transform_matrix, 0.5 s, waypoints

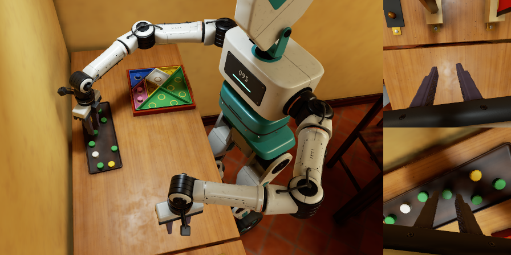R 608 -299 50, 0 0 -100, -75 -66 0, 36. L 540 250 118, 0 0 -100, 97 -24 0, 40. Base. Camera 763 540 1096, -38 -49 -79, -84 53 8
right matrix: 0.657 -0.754 -0.005 0.608 -0.754 -0.657 0.001 -0.299 -0.004 0.003 -1.000 0.050; gripper: 0.036
left matrix: 0.240 0.971 0.002 0.540 0.971 -0.240 0.002 0.250 0.003 0.001 -1.000 0.118; gripper: 0.040
base: 0.000 0.000 0.000

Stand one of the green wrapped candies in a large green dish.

right matrix: 0.658 -0.753 0.000 0.608 -0.753 -0.658 0.004 -0.300 -0.004 -0.003 -1.000 0.027
